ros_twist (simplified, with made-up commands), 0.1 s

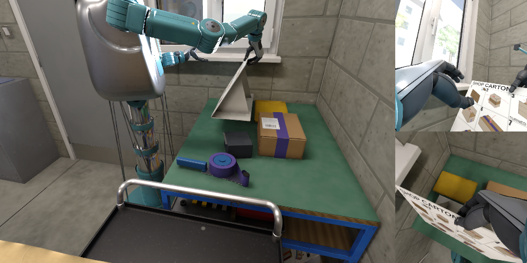R 574 3 1173, -34 67 -66, 71 -27 -65, 0, tips 14 41 124, 20 52 124, 3 53 125. L 398 142 1183, 89 -31 -33, -45 -64 -62, 55, tips 15 -12 125, 21 -82 126, 4 -82 125. Base. Camera 137 -1093 1409, 13 86 -49, 99 -17 -3

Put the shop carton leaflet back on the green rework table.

right_twist: {linear: {x: -0.010, y: 0.000, z: -0.152}, angular: {x: 0.04, y: 0.00, z: 0.00}}
right_gripper: {position: 0.000}
right_thumb: {thumb_x: 0.000, thumb_y: 0.000, thumb_z: 0.000}
right_index: {index_x: 0.000, index_y: 0.000, index_z: 0.000}
right_middle: {middle_x: 0.000, middle_y: 0.000, middle_z: 0.000}
left_twist: {linear: {x: 0.000, y: 0.000, z: 0.000}, angular: {x: 0.00, y: 0.00, z: 0.00}}
left_gripper: {position: 0.055}
left_thumb: {thumb_x: 0.000, thumb_y: 0.000, thumb_z: 0.000}
left_index: {index_x: 0.000, index_y: 0.000, index_z: 0.000}
left_middle: {middle_x: 0.000, middle_y: 0.000, middle_z: 0.000}
cmd_vel: {linear: {x: 0.000, y: 0.000}, angular: {z: 0.00}}
